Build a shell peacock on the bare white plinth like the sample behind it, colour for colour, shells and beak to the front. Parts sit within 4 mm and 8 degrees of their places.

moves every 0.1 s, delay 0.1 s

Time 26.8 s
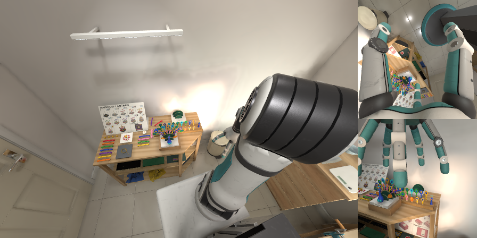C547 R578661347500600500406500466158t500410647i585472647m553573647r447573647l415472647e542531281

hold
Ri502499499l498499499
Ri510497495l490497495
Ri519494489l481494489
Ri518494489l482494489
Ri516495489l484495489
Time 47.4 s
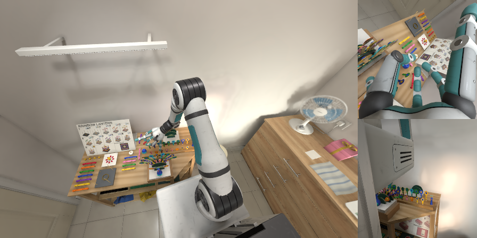C547 R448688367424559473470506595022t500481646i609465633m511515646r489516647l387463629e514562338

R540473510504501485500
R542485511505501483500
R540498511505501482500
R537508511505501482500
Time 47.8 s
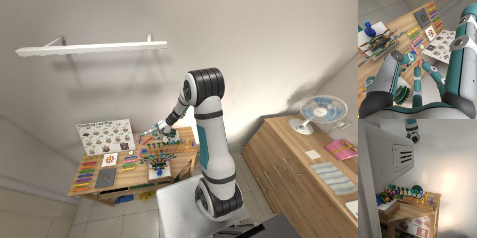C547 R464677372436574478473505596022t500481646i609465633m511515646r489516647l387463629e523549327

R533516509505501482500
R529521507506502483500
R524525506506502482500
R522527505505501482500
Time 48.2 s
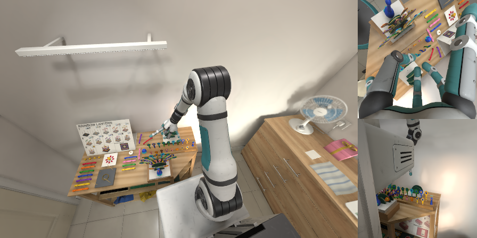C547 R478683377456589486476504597022t500481646i609465633m511515646r489516647l387464629e524547325

R519528505505501482500
R517530504505502482500
R515531503506502482500
R514532502506501483500
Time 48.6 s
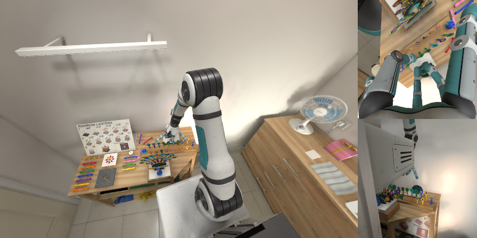C547 R487696380481598494479502598022t500481646i609465633m511515646r489516647l387464629e520551328

R513534502506501483500
R512536502505502482500
R510538502506502482500
R509541502506502483500
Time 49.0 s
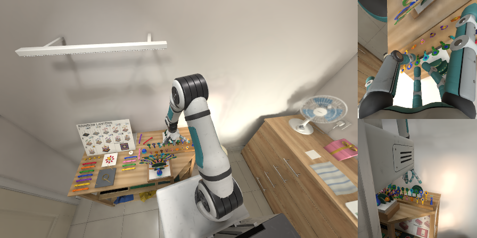C547 R493711381506600502481499598022t500481646i609465633m511515646r489516647l387464629e511559334

R509545502506502483500
R509546501505501484500
R506539501504501488500
R504528500503501493500
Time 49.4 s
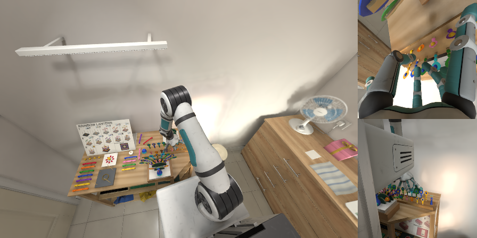C547 R497729382530595509483496598022t500481646i609465633m511515646r489516647l387464629e500576342

R503515499
R503504499501500499500
hold
R501499499
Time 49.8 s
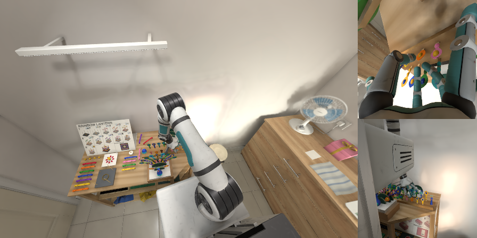C548 R498737383536593511484494598022t500481646i609465633m511515646r489516647l387464629e496584344

hold
hold
hold
R501504501499500499500
R500509502499500498500
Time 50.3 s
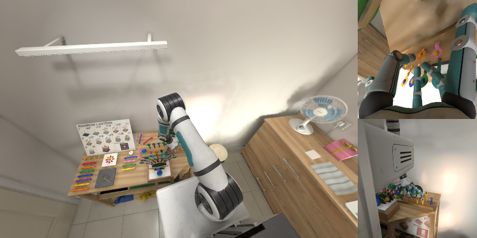C547 R498738383537592511484495598022t500481646i609465633m511515646r489516647l387464629e496585344

R500511501
R500509500
R501505499
hold
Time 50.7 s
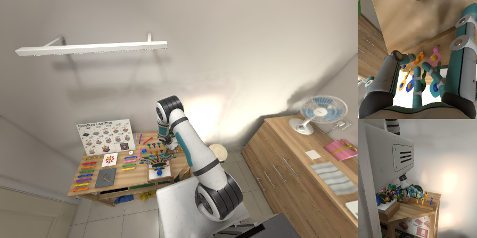C548 R498742383538592511483495599022t500481646i609465633m511515646r489516647l387464629e495589345

hold
Rt500502500m499499500r501498500
Rt500505500m497496500r503496500
Rr503496500
Rt500505500m497496500r503496500
